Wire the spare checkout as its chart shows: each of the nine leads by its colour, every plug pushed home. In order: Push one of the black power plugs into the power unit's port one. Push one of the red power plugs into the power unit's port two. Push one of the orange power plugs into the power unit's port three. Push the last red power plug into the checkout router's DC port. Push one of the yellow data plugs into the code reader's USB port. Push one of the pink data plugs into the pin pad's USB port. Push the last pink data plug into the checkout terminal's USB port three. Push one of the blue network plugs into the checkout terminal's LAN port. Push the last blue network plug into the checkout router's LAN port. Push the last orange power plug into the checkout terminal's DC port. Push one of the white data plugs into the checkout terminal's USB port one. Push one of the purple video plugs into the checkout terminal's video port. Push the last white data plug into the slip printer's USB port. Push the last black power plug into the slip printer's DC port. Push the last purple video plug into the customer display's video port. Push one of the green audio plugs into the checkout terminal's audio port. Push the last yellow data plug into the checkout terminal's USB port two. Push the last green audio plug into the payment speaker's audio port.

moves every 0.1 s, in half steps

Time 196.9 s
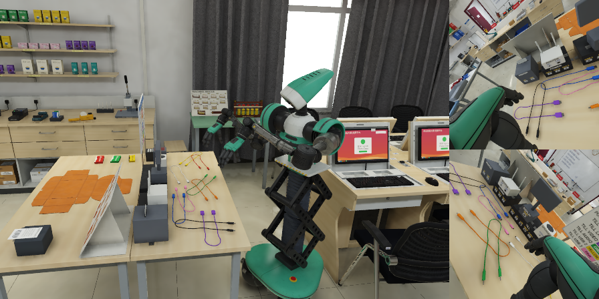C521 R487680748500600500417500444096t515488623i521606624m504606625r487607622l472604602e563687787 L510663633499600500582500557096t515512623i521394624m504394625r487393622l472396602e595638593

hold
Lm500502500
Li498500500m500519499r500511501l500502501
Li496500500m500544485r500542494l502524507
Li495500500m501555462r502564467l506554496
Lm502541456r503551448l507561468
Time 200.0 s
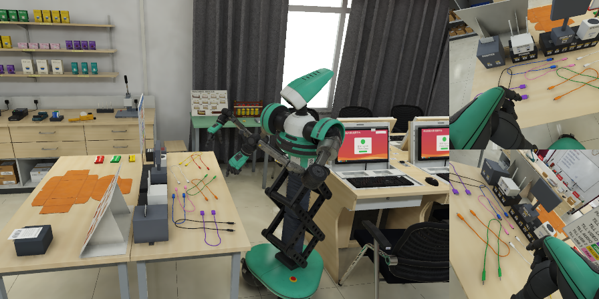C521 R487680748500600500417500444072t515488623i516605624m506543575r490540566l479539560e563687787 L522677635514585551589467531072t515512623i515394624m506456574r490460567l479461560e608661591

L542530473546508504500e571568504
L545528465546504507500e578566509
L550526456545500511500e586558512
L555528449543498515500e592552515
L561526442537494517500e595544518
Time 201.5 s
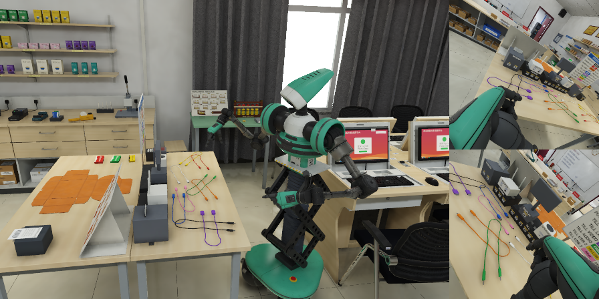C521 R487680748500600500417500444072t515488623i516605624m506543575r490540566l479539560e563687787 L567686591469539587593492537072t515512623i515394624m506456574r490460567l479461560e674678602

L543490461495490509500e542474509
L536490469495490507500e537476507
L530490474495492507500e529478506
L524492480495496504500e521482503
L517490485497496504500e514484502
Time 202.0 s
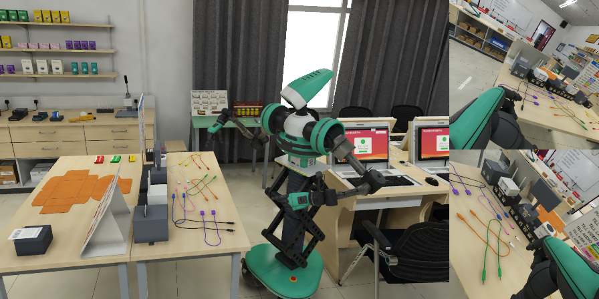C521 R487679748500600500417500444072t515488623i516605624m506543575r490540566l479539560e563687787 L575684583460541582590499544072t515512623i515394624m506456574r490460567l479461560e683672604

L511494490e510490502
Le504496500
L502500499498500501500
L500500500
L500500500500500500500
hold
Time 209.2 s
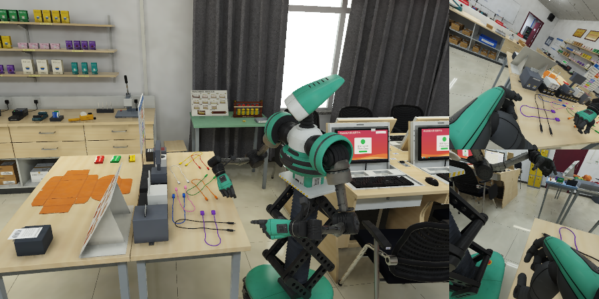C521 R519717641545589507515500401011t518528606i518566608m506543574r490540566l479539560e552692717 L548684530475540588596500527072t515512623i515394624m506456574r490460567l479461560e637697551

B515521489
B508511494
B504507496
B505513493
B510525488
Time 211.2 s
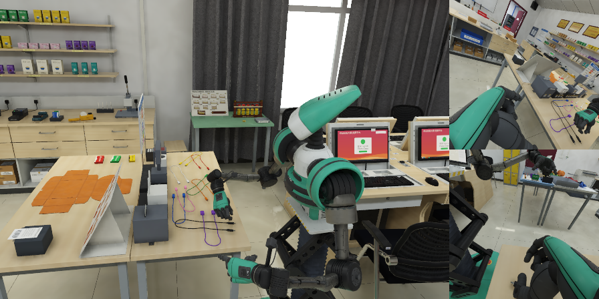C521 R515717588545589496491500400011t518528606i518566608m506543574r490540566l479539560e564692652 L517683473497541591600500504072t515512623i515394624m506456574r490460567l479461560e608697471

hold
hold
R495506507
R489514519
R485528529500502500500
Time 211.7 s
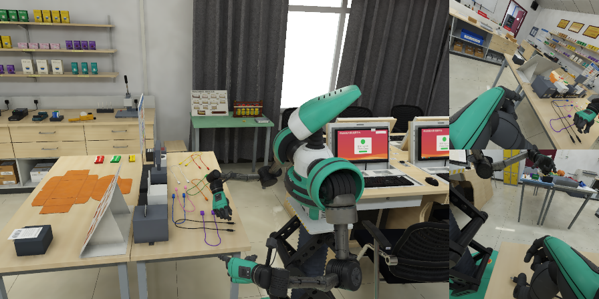C521 R513719590545589496491500400011t518528606i518566608m506543574r490540566l479539560e564691653 L517684473497541591600500504072t515512623i515394624m506456574r490460567l479461560e608697471

R484540532
R485548529
R488548521
R493540512503502501500
R498526505
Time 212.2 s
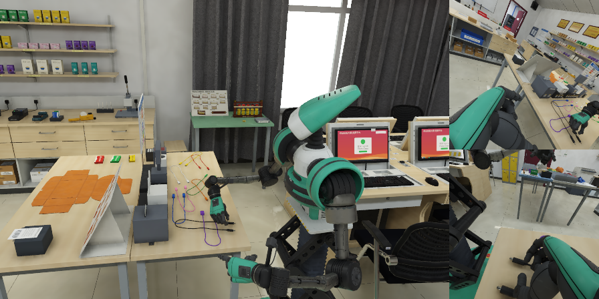C521 R511730596545589496489501401011t518528606i518566608m506543574r490540566l479539560e565691654 L517684473497541591600500504072t515512623i515394624m506456574r490460567l479461560e608697472

R501512502500500500500
hold
hold
hold
R504500494
R507500488500496500500
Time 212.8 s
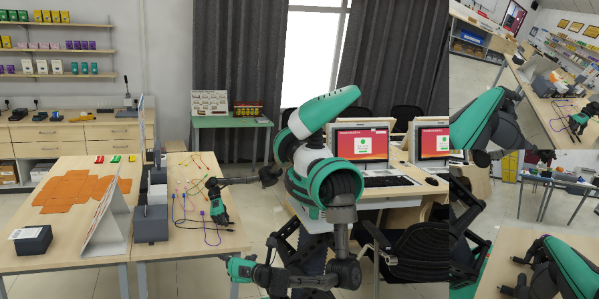C521 R511731595545589496490500401011t518528606i518566608m506543574r490540566l479539560e565692653 L517683473497541591600500504072t515512623i515394624m506456574r490460567l479461560e608697472

R514502478500494500500
R516502472500492500500
R515502475500494500500
R509500482500496500500
R505498491
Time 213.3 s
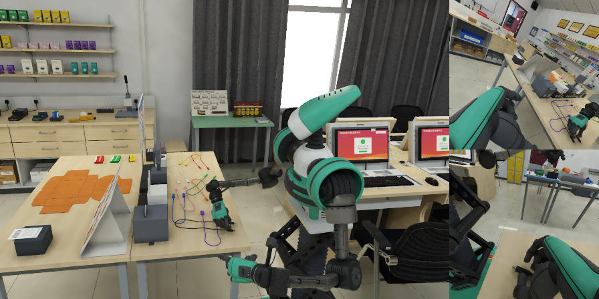C521 R514732590546589498495500400011t518528606i518566608m506543574r490540566l479539560e565693651 L517684473497541591600500504072t515512623i515394624m506456574r490460567l479461560e608697472

R501498497500498500500
hold
R500500500
hold
R500504500
R500508500
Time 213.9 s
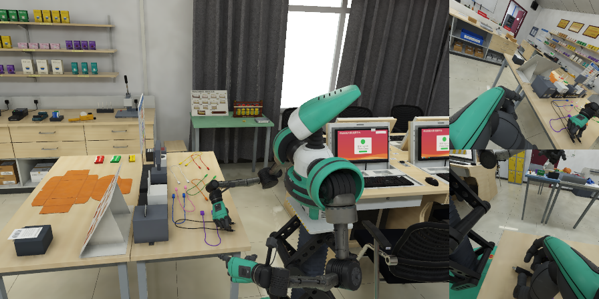C521 R514732590546589498496500400011t518528606i518566608m506543574r490540566l479539560e564693651 L517683473497541591600500504072t515512623i515394624m506456574r490460567l479461560e608697472

R500512500
R500512500
R500510500
R500510500
R500512500
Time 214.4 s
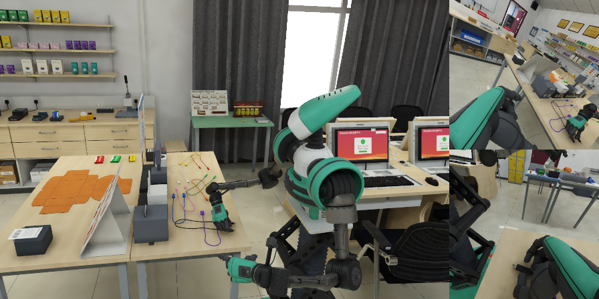C521 R514735589546589498496500400011t518528606i518566608m506543574r490540566l479539560e565693650 L517683473497541591600500504072t515512623i515394624m506456574r490460567l479461560e608697472

R500512500
R500508500
R500506500
R500506500
R500506500
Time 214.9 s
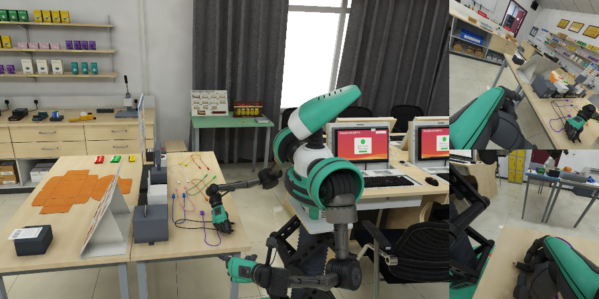C521 R514738589546589498496500400011t518528606i518566608m506543574r490540566l479539560e565694650 L517683473497541591600500504072t515512623i515394624m506456574r490460567l479461560e608697472

R500506500
R500506500
R500506500
R500500500
Ri499500500
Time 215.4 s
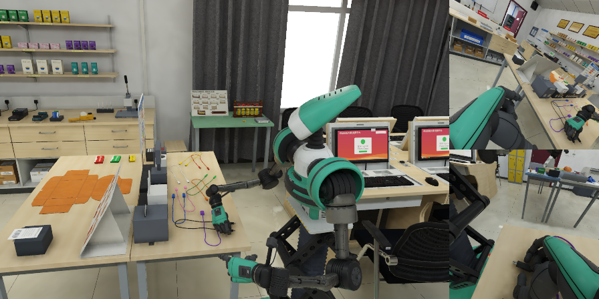C521 R514738589546589498496500400011t518528606i518565608m506543574r490540566l479539560e565694650 L517683473497541591600500504072t515512623i515394624m506456574r490460567l479461560e608697472

hold
hold
hold
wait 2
Rt500505500i501495500
hold
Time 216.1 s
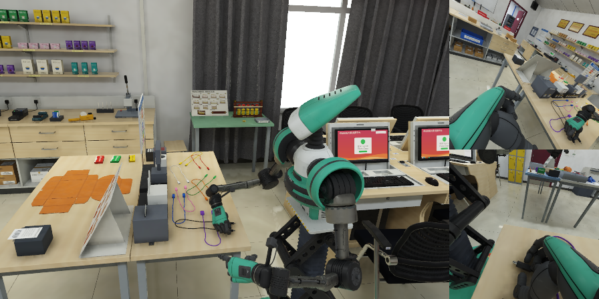C521 R514738589546589498496500400010t518529606i518565608m506543574r490540566l479539560e565694650 L517683473497541591600500504072t515512623i515394624m506456574r490460567l479461560e608697472

hold
Ri500495500
Rt500501500i500495500
Rt499502500i500495500
Rt500499500i500499500
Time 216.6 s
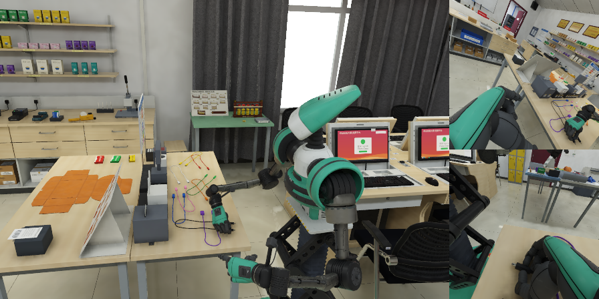C521 R514738589546589498496500400002t518533607i518558608m506543574r490540566l479539560e565694650 L517683473497541591600500504072t515512623i515394624m506456574r490460567l479461560e608697472

Rt500506496i501494496m500500499r500500499l500500499
Rt502514492i503487491m500500497r500500497l501500497
Rt502518490i503484489
Rt501512494i502489493m500500497r500500497l501501497
Rt501508497i502491496m500500497r500500497l501501497
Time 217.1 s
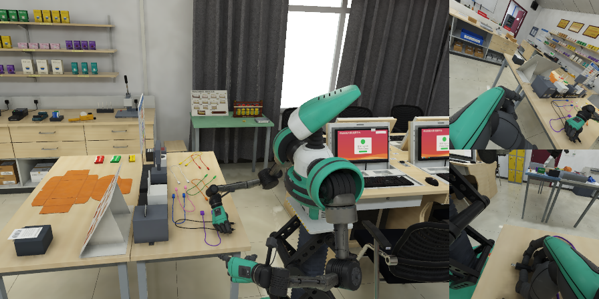C521 R514739589546589498496500400000t517535606i523556607m506543570r490540562l479540556e565694650 L517683473497541591600500504072t515512623i515394624m506456574r490460567l479461560e608697472

Rt501507497i499492497m500500497
Rt502508496m500500497r500500497l500500498
Ri499492496m500500497l500500498
Rt501508496m500500497r500501497l500500498
R501496502
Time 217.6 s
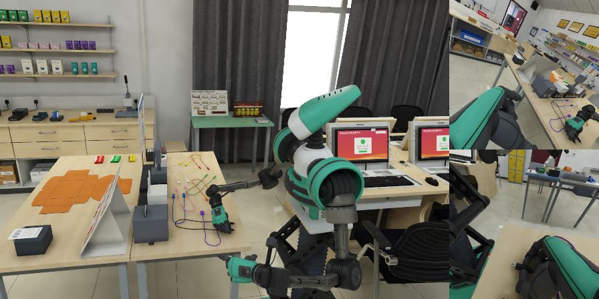C521 R514738589546589498496500400000t517535606i519556608m506543565r490541558l479540553e565694650 L517683473497541591600500504072t515512623i515394624m506456574r490460567l479461560e608697472

R501492502m500501497r500501498l500501498
R500484500500502500500
R498476501500504500500
R492470506500512500500m500501499r499501499l500501499
R486468511500522500500
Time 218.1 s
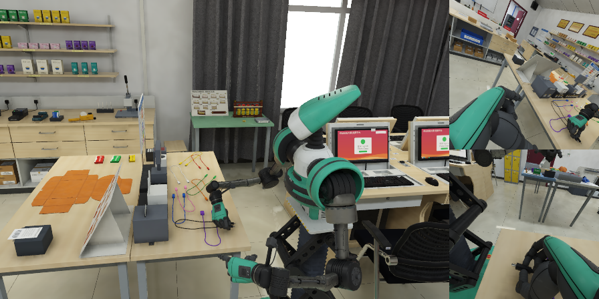C521 R513733590545589496490500401001t517535606i519556608m506545563r490542556l478541551e565693651 L517684473497541591600500504072t515512623i515394624m506456574r490460567l479461560e608697472

R478474515500534500500
R469480519500546500500
R465484524500554500500
R462486527498558501500
R462488527498558501500t501510495i502490494r500501500
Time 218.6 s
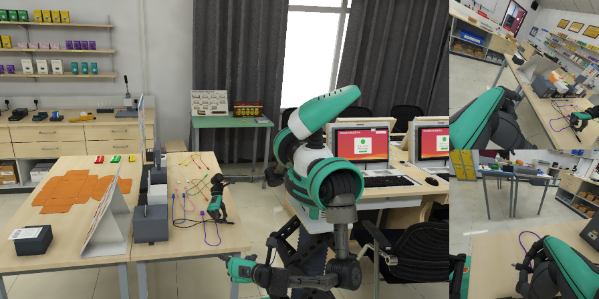C521 R504728595539589476448500415001t517535606i519556608m506545562r490542556l478542551e573692655 L517683473497541591600500504072t515512623i515394624m506456574r490460567l479461560e608697472

R461490525500558500500t501509496i502491495r500501499
R461490525500560500500t501510495i502490494e543510492
R463490525500560500500t502509495i502491495
R463488525500560500500t502511494i502489494
R463488525501560502500t502513493i503487492
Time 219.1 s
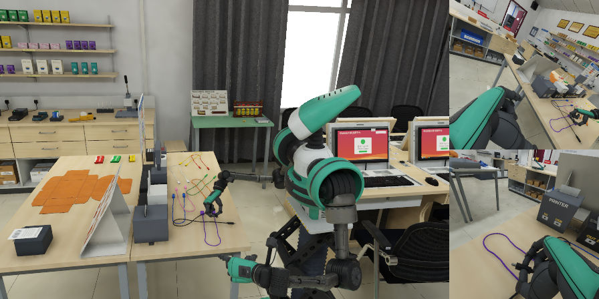C521 R494725602521589459411500454001t518535606i519556608m506545562r490543556l478542550e584694654 L517683473497541591600500504072t515512623i515394624m506456574r490460567l479461560e608697472

R461490525501560502500t502515492i503486491
R463490525500558500500t502517491i503484490
R463492525500558500500t502518489i504483488
R462496523500560500500e518524449
R462498523501560502500e512526438
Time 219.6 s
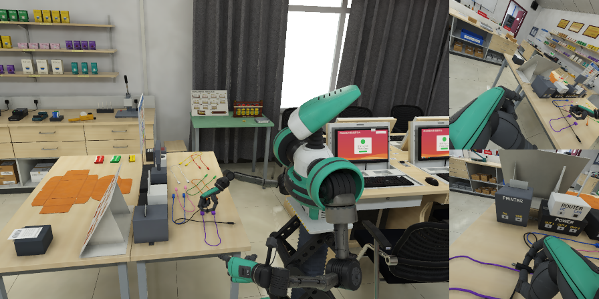C521 R483724609497589454400500506000t517535606i519556608m506545562r490543556l478542550e590699646 L517683473497541591600500504072t515512623i515394624m506456574r490460567l479461560e608697472

R462500523503560501500
R462504523502560499500
R461506521502560499500e489514454
R461504521502560499500e480508476
R462504523502558499500e470504492
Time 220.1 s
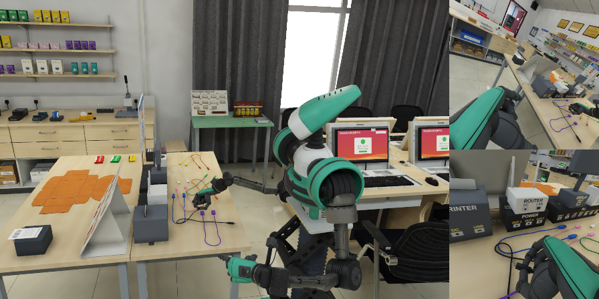C521 R473725616475589462417500556000t517536606i519556608m506545562r490543556l478542550e588703633 L517684473497541591600500504072t515512623i515394624m506456574r490460567l479461560e608696472

R461504521500560500500e463504487
R461504521500560500500e455502484
R461504521500560500500e446500484
R461504521502560499500e437498484
R459506520502556499500e431494487
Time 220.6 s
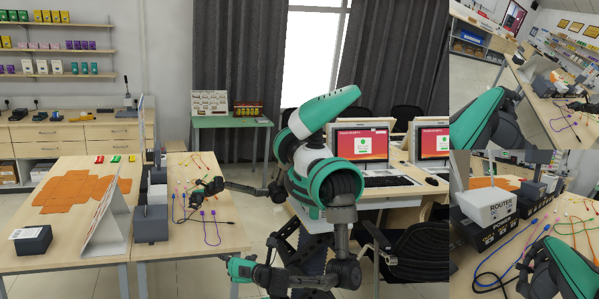C521 R462726622459589480458500591000t517536606i519556608m506545562r490543555l478542550e576703630 L517684473497541591600500504072t515512623i515394624m506456574r490460567l479461560e608697472

R457508516500548500500e430490485
R454514511500538500500e433486490
R452518506502528499500t502513492i503486491e436484487
R454520502502516499500t501509495i502490494m500500499r500501499e447484483
R458520496500506500500r500501500e461488483
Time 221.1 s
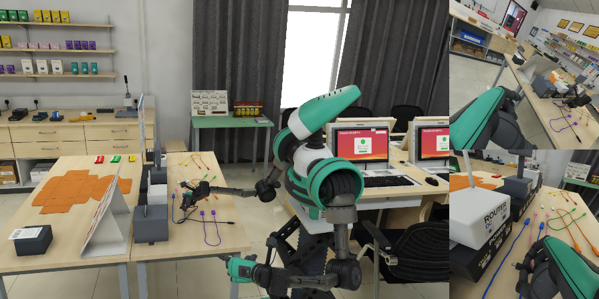C521 R451730625455589492482500598000t517535606i519556608m506545562r490543555l478542550e559700626 L517683473497541591600500504072t515512623i515394624m506456574r490460567l479461560e608697472

R469516495t502512494i503488493
R480512496500500500500t502514493i503487492m500500501
R489506496t502513493
Rt501508496i502492495
hold
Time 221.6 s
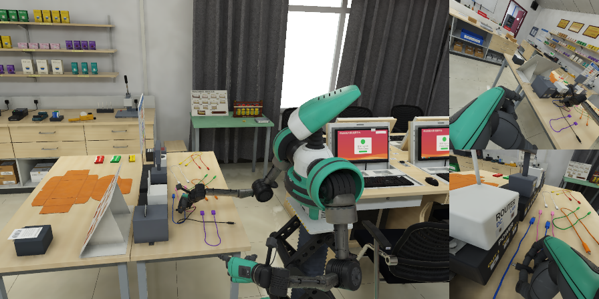C521 R446733624455589492483500599001t518535606i519556608m506545563r490544556l478542550e555698624 L517683473497541591600500504072t515512623i515394624m506456574r490460567l479461560e608697472

hold
hold
hold
hold
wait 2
R493500495500502500500
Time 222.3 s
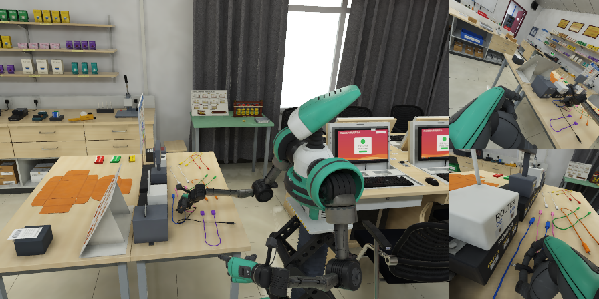C521 R446733624455589492483500599001t517535606i519556608m506545563r490544556l478542550e555699624 L517683473497541591600500504072t515512623i515394624m506456574r490460567l479461560e608697472

R484500490500504500500e477488498
R480500487499506498500e470484499
R482500491501506497500e470484499
R482502491501506497500
R483500493
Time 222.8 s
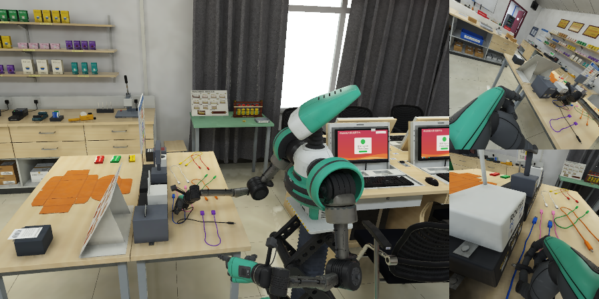C521 R441733621456590495488500599001t517535606i519556608m506545563r490544556l478542550e548695623 L517684473497541591600500504072t515512623i515394624m506456574r490460567l479461560e608697472

R488498494500502500500
hold
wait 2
R500500500
R497500499
R492500497
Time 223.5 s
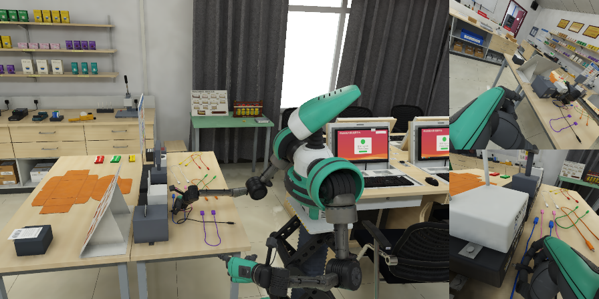C521 R440733621456590495489500599001t517535606i519556608m506545563r490544556l478542550e546694622 L517683473497541591600500504072t515512623i515394624m506456574r490460567l479461560e608697472

R488500497e484490503
R490500498e485490505
R494498501
Rt502511495i502489495
R497500499t502513494i502488493
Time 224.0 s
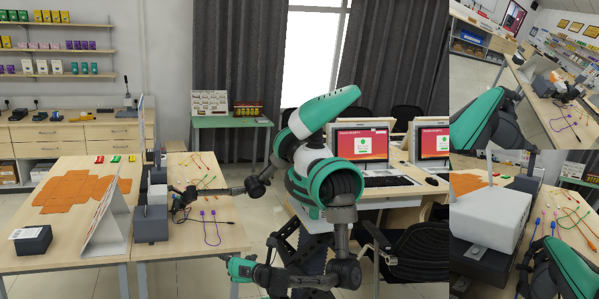C521 R438733621456590495489500599001t517535606i522556608m506545563r490544556l478542550e544693622 L517683473497541591600500504072t515512623i515394624m506456574r490460567l479461560e608697472

Rt502515492i500486491
Rt503517490i498484489
Rt504515492i503485491
Rt504517491i503484490
R497500499500504500500t504520488i504481487
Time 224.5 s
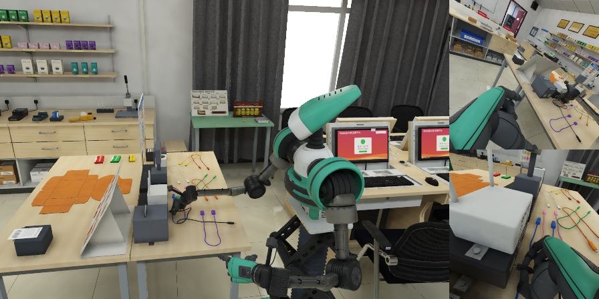C521 R438733620456590495489500599000t516535606i519556608m506545563r490544556l478542550e544693622 L517684473497541591600500504072t515512623i515394624m506456574r490460567l479461560e608697472

R493500499500508500500t504516491i504484490m500500499e485490496
R488498497500510500500i503485490e476484496
R486498498500510500500t505518489i504483488e473482495
R484498499500510500500t506521487i505480486m500500501e475482490
R481496498500510500500t506523485i505478483
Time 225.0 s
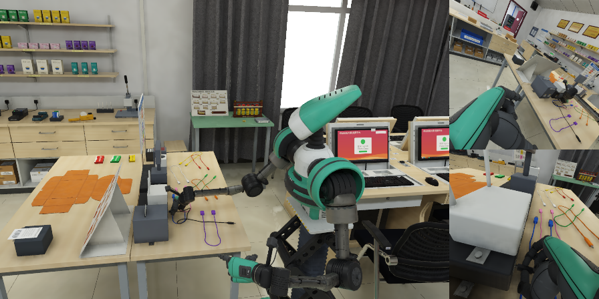C521 R437733620456590499497500600000t514535606i519556608m506545562r490544556l478542550e540690621 L517683473497541591600500504072t515512623i515394624m506456574r490460567l479461560e608697472

R479496497500508500500t507525483i506476481
R477498498498506501500t508527480i506474478
R479498499498504501500
Ri506475479
hold
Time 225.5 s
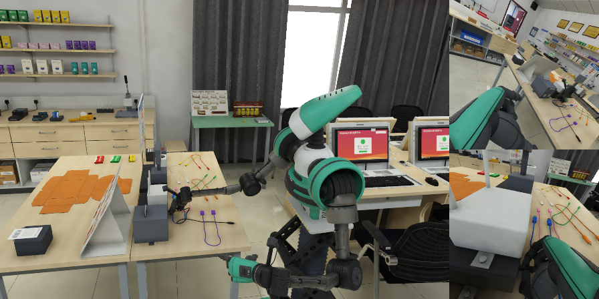C521 R435733619456590501502500600000t513536605i519556608m506545563r490544556l478542550e537688619 L517683473497541591600500504072t515512623i515394624m506456574r490460567l479461560e608697472

hold
R489498501t506520488i504481487
R494498501500500500500t502506497i501493497e495496509
R495496503t500499500i500501500
R496496502t500498500
R498492501t501498500i500502500
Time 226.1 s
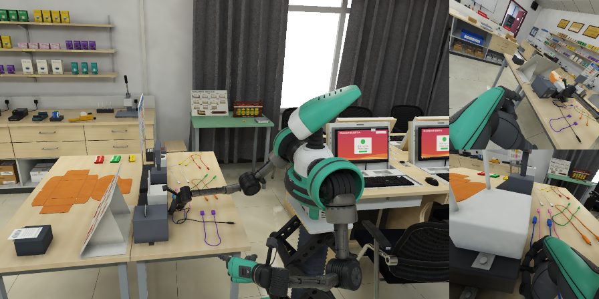C521 R435732619456590501502500600002t512535606i519557608m506545563r490544556l478542550e537688620 L517683473497541591600500504072t515512623i515394624m506456574r490460567l479461560e608697472

R503488501t501497500i500502500
R511476504500498500500t501494500i499507499m500499502r500499502l500499501
R519468511500494500500t503495500m500499505r500498504l501497503
R529460524500482500500t504497501m500500506r500498507l500499504
R539456539500470500500m500500506r500499504l500499503
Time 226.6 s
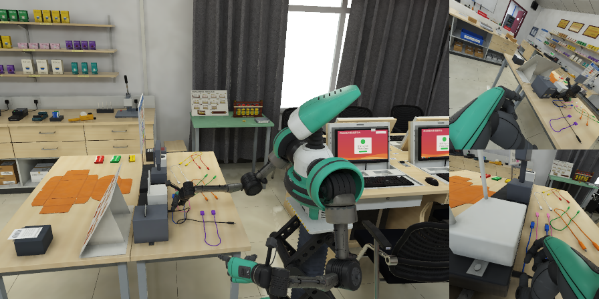C521 R438726622456590498496500600011t515529606i518564607m506544567r490541560l478540553e541690625 L517684473497541591600500504072t515512623i515394624m506456574r490460567l479461560e608697472

R552460557499456503500m500500506l500500506
R561468571499442503500t501500500m500499505r500500502e596508629
R570478580499432503500e612486644
R571484583496428502500r500500502e619460645
R572492585496426502500r500500502
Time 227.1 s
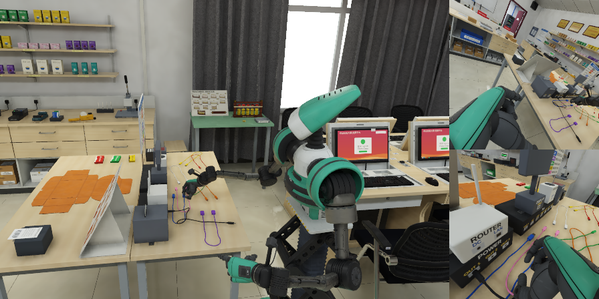C521 R455718639461589476448500585011t517529607i518565607m506543574r490541564l478539559e567690657 L517683473497541591600500504072t515512623i515394624m506456574r490460567l479461560e608697472

R570496584496428502500
R565498580496432502500
R561498575496436502500r500499501
R557498572496440502500e548408557
R553498572496444502500e532436534
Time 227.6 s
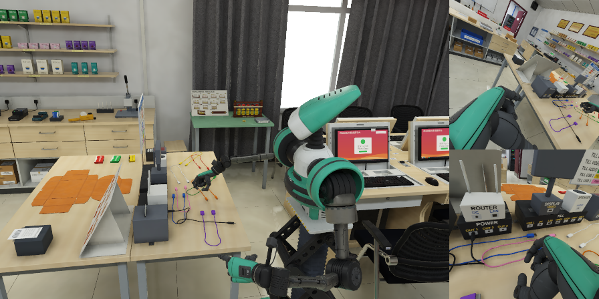C521 R473718657481588456408500540011t517529607i518565607m506543574r490540566l478540559e588666680 L517683473497541591600500504072t515512623i515394624m506456574r490460567l479461560e608697472

R549498574496444500500
R554498579496440500500
R559500580496436500500
R557498572494440501500
R549498561496448500500
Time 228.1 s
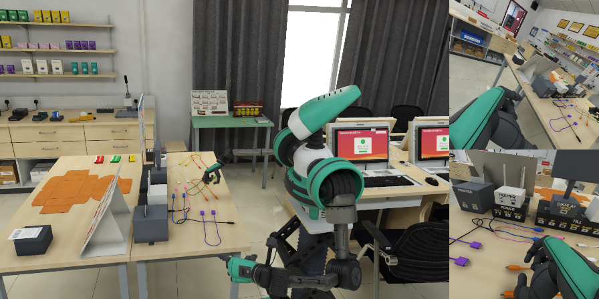C521 R488717675506587450401500487011t517529607i518565607m506543574r490540566l478540559e588665681 L517683473497541591600500504072t515512623i515394624m506456574r490460567l479461560e608697472

R537500544497462499500
R524500531497474499500
R513500518499486498500
hold
hold
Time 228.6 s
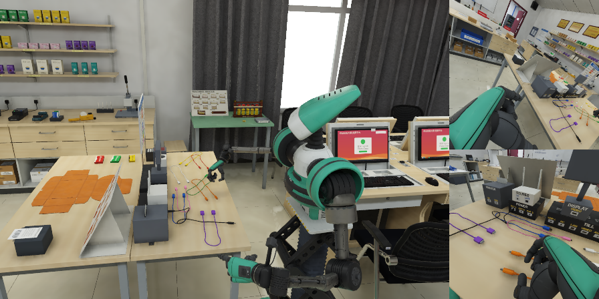C521 R494717681517586452406500467011t517529607i518565607m506543574r490540566l478540559e583663682 L517683473497541591600500504072t515512623i515394624m506456574r490460567l479461560e608697472

hold
hold
B500497500
B500491500
B500483500
B500476500
